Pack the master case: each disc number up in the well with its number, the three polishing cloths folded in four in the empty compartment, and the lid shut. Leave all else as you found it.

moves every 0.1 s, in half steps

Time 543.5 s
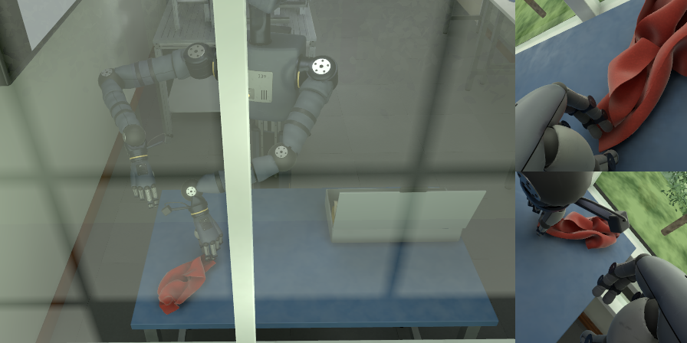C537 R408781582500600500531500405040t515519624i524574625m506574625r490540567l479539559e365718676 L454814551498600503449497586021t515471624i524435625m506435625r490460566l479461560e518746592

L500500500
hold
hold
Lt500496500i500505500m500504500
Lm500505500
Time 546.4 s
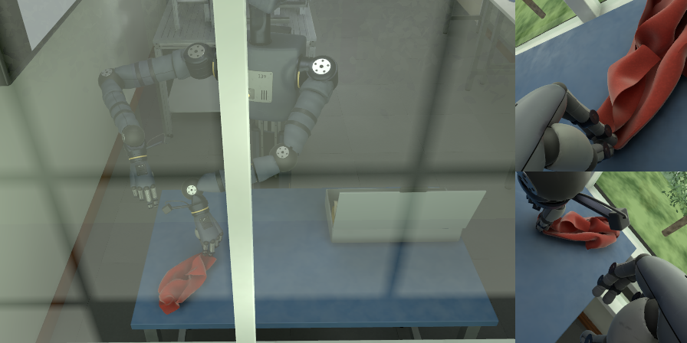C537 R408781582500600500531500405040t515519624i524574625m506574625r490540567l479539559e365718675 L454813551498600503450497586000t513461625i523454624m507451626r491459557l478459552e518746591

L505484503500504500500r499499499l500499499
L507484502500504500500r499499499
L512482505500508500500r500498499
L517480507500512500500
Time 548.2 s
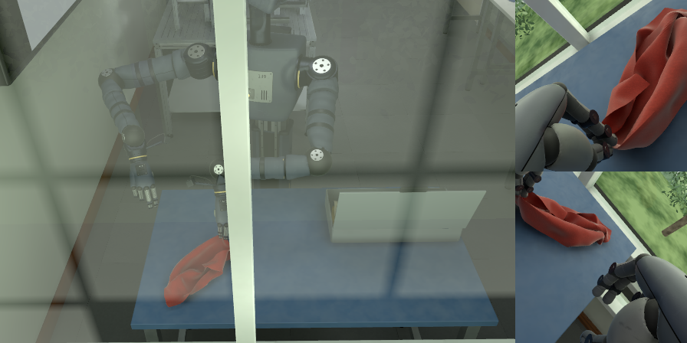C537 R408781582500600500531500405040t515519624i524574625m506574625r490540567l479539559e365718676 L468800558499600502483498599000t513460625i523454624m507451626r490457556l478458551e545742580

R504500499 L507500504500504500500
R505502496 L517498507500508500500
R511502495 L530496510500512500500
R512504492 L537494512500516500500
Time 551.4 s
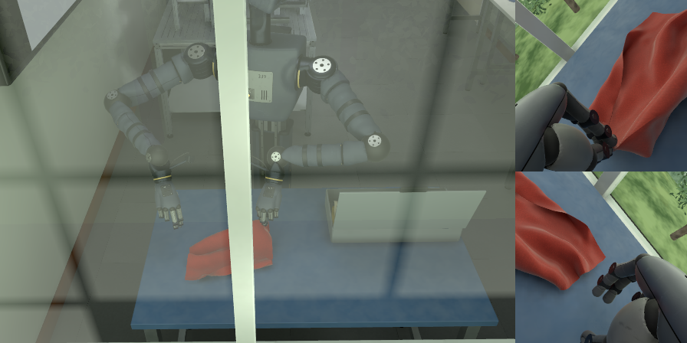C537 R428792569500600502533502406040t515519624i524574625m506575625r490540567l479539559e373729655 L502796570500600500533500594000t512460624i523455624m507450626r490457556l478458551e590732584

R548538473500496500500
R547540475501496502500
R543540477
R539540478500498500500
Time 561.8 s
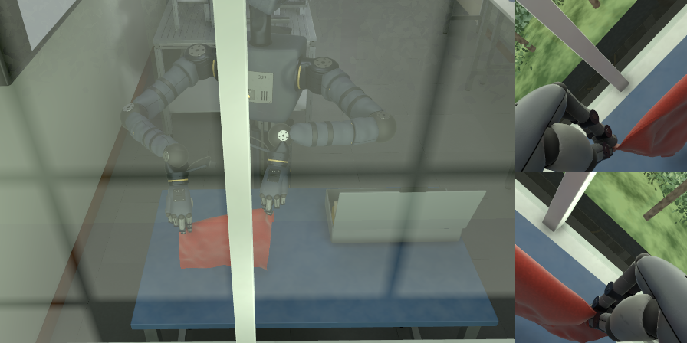C537 R445768533500600501510501400000t513540625i520549625m503550625r490543556l478542551e394725624 L505754536500600501523499597000t512460624i523455624m507450626r490457556l478458551e590710579

R497544580 L500556590
R498550584 L499560594
R498552578 L500564590
R499554573 L501568585
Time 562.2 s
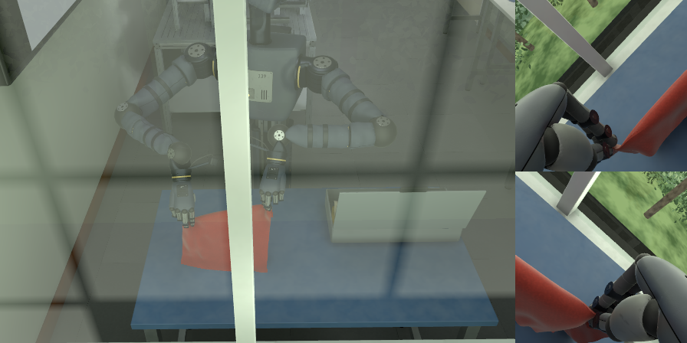C537 R444779552500600499510499400000t513540625i520549625m503550625r490543556l478542551e386731635 L505768557500600500523500597000t512460624i523455624m507450626r490457556l478458551e592717580

R500554571 L498568584
R500554571 L498568584e485544505
R500554569 L498570582e483546505
R499554565 L498572578e480552508
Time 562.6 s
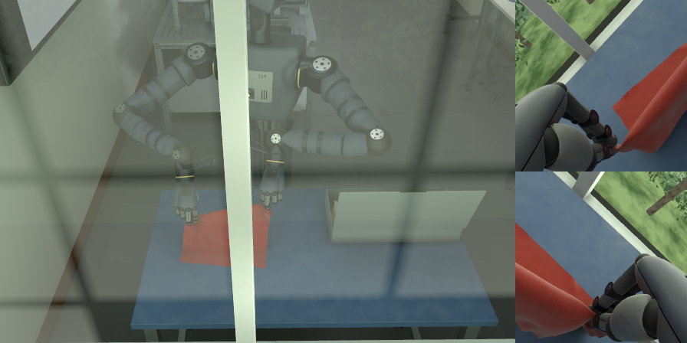C537 R444791567500600500510499400000t513540625i520549625m503550625r490543556l478542551e381737646 L504783575500600500523500597000t512460624i523455624m507450626r490457556l478458551e589727582

R500552556 L500572569e481556512
R500548548 L501570560e481552514
R500546542 L501568552e484548515
R500544535 L500562542e486542515
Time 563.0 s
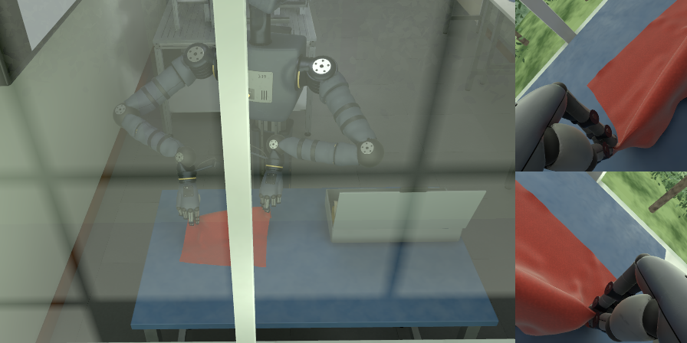C537 R444802577500600500510500400000t513540625i520549625m503550625r490543556l478542551e379741653 L504798588500600500523500597000t512460624i523455624m507450626r490457556l478458551e585739585

R500528521 L499538525
hold
hold
hold
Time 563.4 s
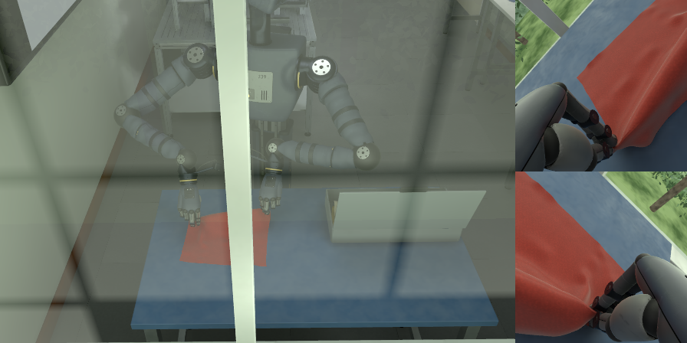C537 R444805580500600500510500400000t513540625i520549625m503550625r490543556l478542551e379743656 L504803592500600500523500597000t512460624i523455624m507450626r490457556l478458551e584742586

hold
hold
R500498500
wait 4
Rt505529487i499487494m502489493r499500501 Lt505474488i497509496m497513492r500500501
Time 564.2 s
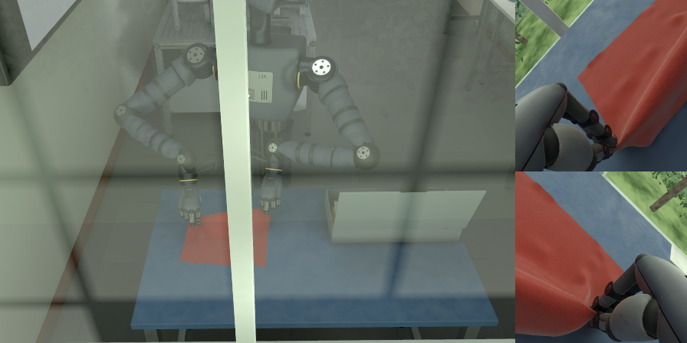C537 R444805580500600500510500400000t513540625i521549625m503550625r490543556l478542551e379743655 L504803592500600500523500597000t512460624i523455624m507450626r490457556l478458551e584742586

Rt504512495i502500499m502500497r499500503l501498502 Lt504490495i500496500m499500496r500502503l500500502
Rt503492499i502515501m503514500r500498508l500499504 Lt503509500i502482502m500486499r500501505l501502503
Rt502484499i501520501m504519501r500499506l500498505 Lt502516500i502478502m500483500r500502505l501503507
Rt501480500i500519499m503518501r500499503 Lt502519501i500479499m498482500r500501504
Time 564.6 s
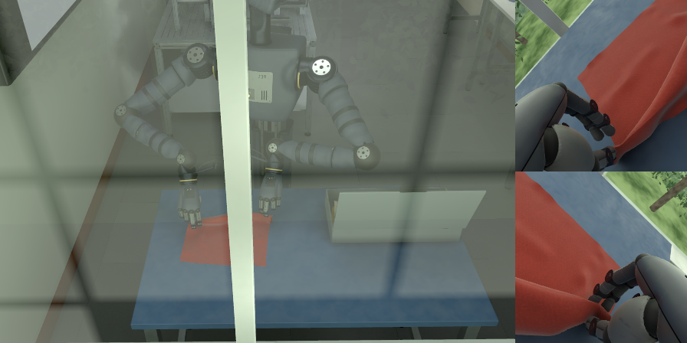C537 R444805580500600500510500400018t515531624i524565626m506565625r490541563l478540556e379743655 L504803592500600500523500597018t515470624i525438626m508436626r490459561l479461556e584742586

Rt500488500i500509499m501509500r500500502l500500502 Lt500511500i499488499m499491500r500500502
Rt500496500m500502500r500500502l501500502 Lt500503500i499496500m499497500r500500502l500500502
Ri500499500 Lm500501500r500500502
Rt500501500r500500502l501500502 Li500501500r500500502
Rl500500502 Lr500500502
Rr500499501
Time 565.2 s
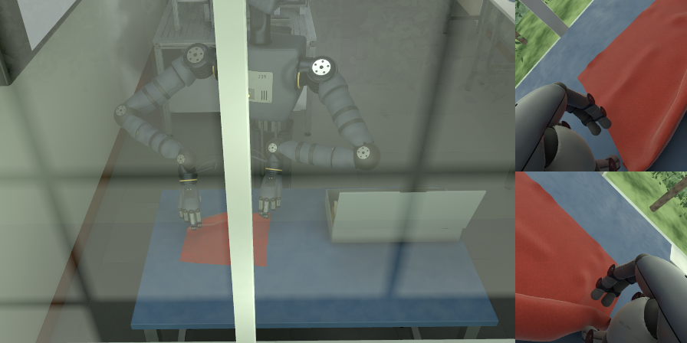C537 R444805580500600500510500400030t515524624i524569625m506570625r490541565l479539558e379743655 L504803592500600500523500597031t515476624i523431625m506430625r490459565l479461559e584742586

hold
hold
R500494500t500495500i500505500m500505500 L500494500t500505500i500495500m500495500
R499488498 L501490498
R499480498e494486495 L501484498
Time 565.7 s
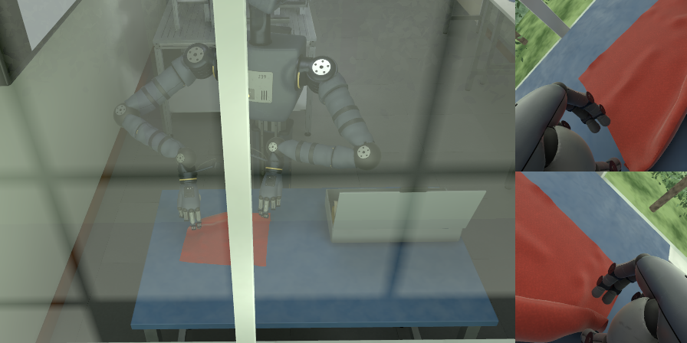C537 R444803580500600500510500400038t515520624i524573625m506574625r490540566l478539560e379742655 L504802591500600500523500597039t515480624i524427625m506426625r490459566l479461559e584742586

R499476498t500496500i500504500m500503500e494484493 L501478496t500503500i500497500m500497500
R496476495t500496500m500503500 L498478486500498500500t500503500i500497500m500497500
R497480489500502500500t500497500 L497482476t500503500i500497500
R493486477502504499500i500501500 L494488458500496500500
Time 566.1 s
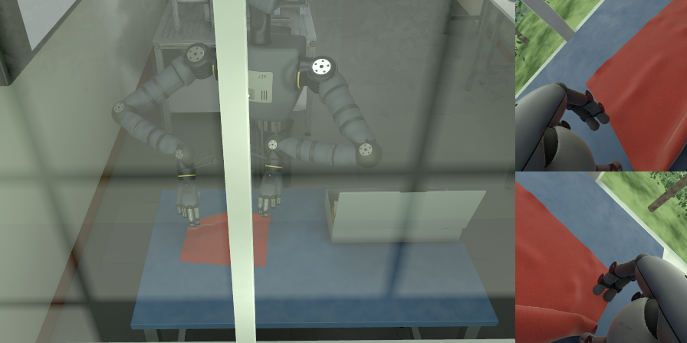C537 R443799578501600500509500400045t515517624i524577625m506577625r490540566l478539560e378739654 L504797588500600500522500597045t515483624i524423625m506423625r490459566l479461559e585739585

R491490463502506501500 L491492442502494499500
R489494455502508501500 L491498428502494499500e501476489
R487500452502508499500 L491502423502492499500e498476488
R487504452500510500500 L490506424500492500500e495484491
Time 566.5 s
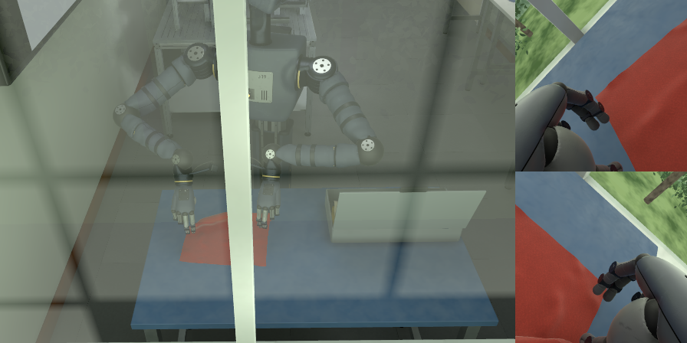C537 R440798568500600502503502400046t515516624i524577625m506577625r490540566l478539560e380739649 L502797572501600502517498599046t515484624i524423625m506423625r490459566l479461559e585735582

R489510455500510500500 L489512428501492502500e491490492
R489518457500510500500 L490520432500492500500e488498493
R490522459500510500500 L489524434500492500500
R490524459500510500500 L489526436500492500500
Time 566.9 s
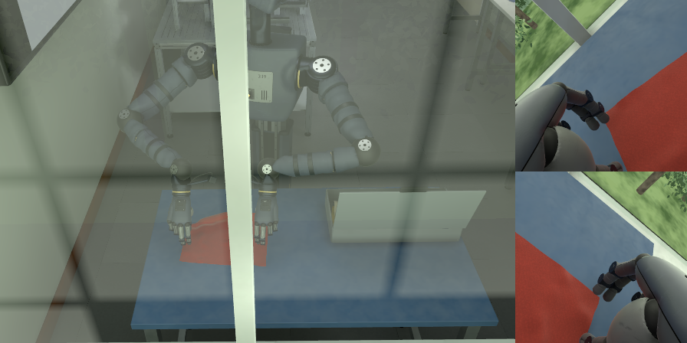C537 R438802559501600502495502400046t515516624i524577625m506577625r490540566l478539560e385741643 L500802557501600503511497599046t515484624i524423625m506423625r490459566l479461559e582734581

R490526461500510500500 L492526438500492500500
R493520469500508500500 L493522450500492500500
R494514479501506502500 L493514464
L497506482
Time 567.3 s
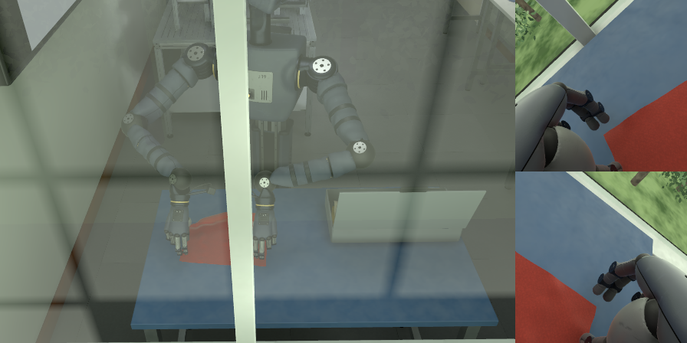C537 R437806553500600503490503401046t515516624i524577625m506577625r490540566l478539560e389743639 L498806548501600503507497600046t515484624i524423625m506423625r490459566l479461559e578736580

R499502498
hold
L501500502
L500502500
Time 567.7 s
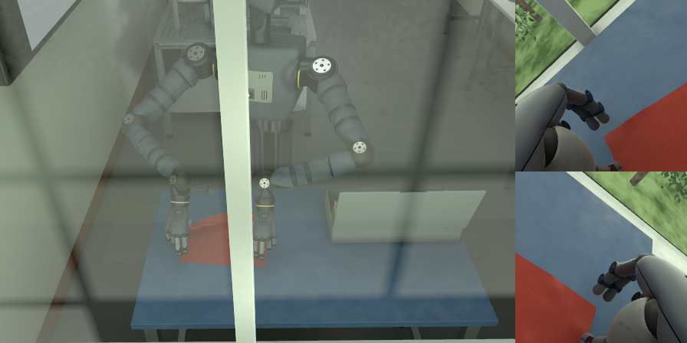C537 R437806553500600503490503401046t515516624i524577625m506577625r490540566l478539560e389743639 L498806547501600503507497600046t515484624i524423625m506423625r490459566l479461559e578736580

R500504500 L499506498
R499512498 L499512498
R501518496 L501518496e496502499
R500522494 L500522494e494502500
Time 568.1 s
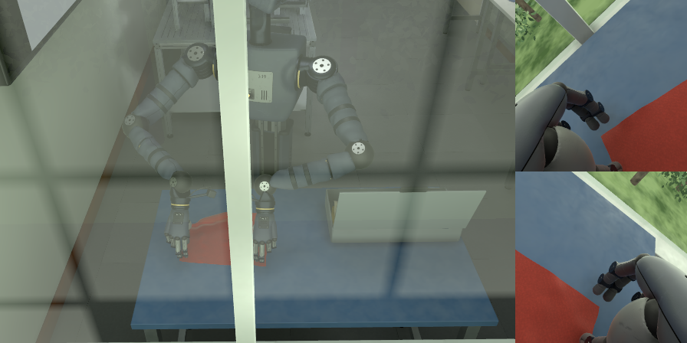C537 R437809552500600503490503401046t515516624i524577625m506577625r490540566l478539560e390744639 L498809547501600503507497600046t515484624i524423625m506423625r490459566l479461559e577737580

R498522494 L500522494
R499522498 L499522498
R500518500 L500518500
R500514500 L500514500
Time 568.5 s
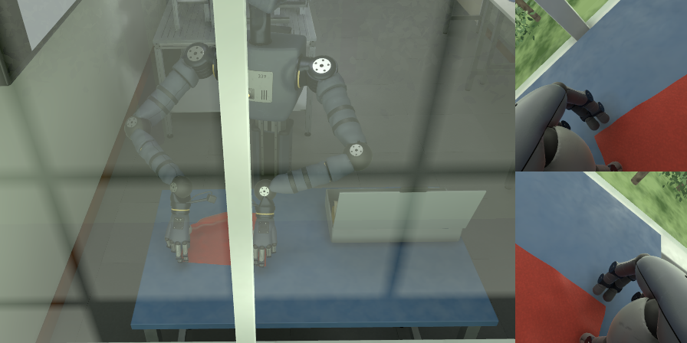C537 R436813552500600503490503401046t515516624i524577625m506577625r490540566l478539560e392746639 L498813546501600503507497600046t515484624i524423625m506423625r490459566l479461559e576738581

R500512500 L500512500
R500512500 L500512500
R500508500 L500508500
R500506500 L500506500
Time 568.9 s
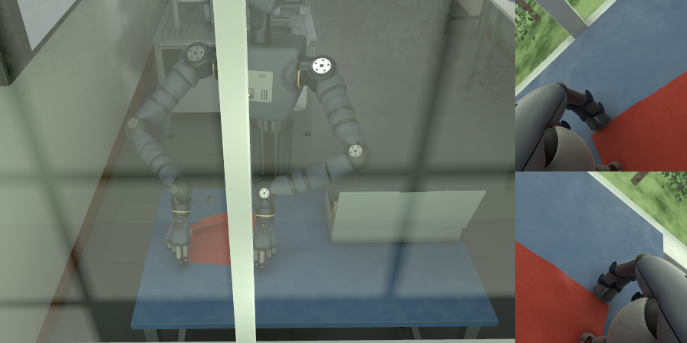C537 R436815552500600502490502401045t515516624i524577625m506577625r490540566l478539560e392747639 L498815546501600502507498600046t515484624i524423625m506423625r490459566l479461559e576739581

Lm500499500
R500506500
Ri500501501
Ri500502501m500501501
Rt500504500i500497500m500497500 Lt500496500i500503500m500503500
Rt500505500i500495500m500495500 Lt500495500i500504500m500504500
Rt500505500m500495500 Lt500495500m500505500
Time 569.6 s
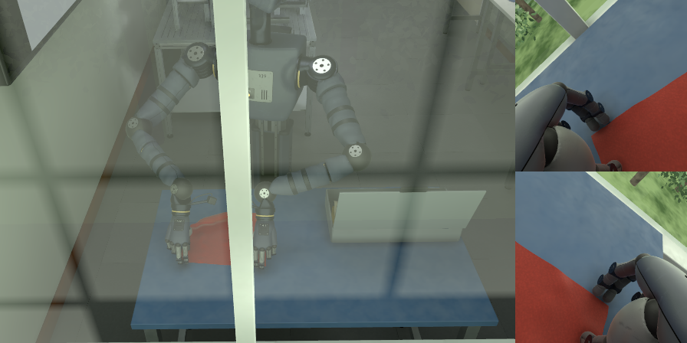C537 R437815551500600502490502401043t515518624i524576625m506576625r490540566l478539560e392747639 L498815546500600502507498600043t515482624i523424625m506424625r490459566l479461559e575740581

Rt500504500i500495500m500495500 Lt500496500i500504500m500504500
R499506504502500499500t500504500i500494500m500495500 Lt500496500i500504500m500504500
Ri500494500m500495500 Lt500496500i500504500m500504500
Rt500504500i500494500m500495500 Lt500496500i500505500m500504500
